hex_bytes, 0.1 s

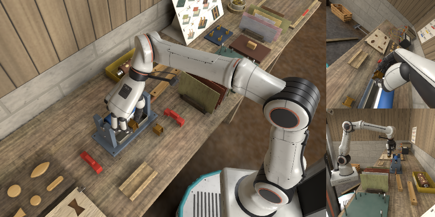R -77 749 460, 4 100 4, -64 6 -76, 21, tips 21 45 176, 34 87 178, 8 88 178, -14 58 81, -31 59 73. Base. Camera 915, 4 82 58, 100 -5 0

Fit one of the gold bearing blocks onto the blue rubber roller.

74F887737846800801F3E800800800800800800800800800800800800800800800800800800
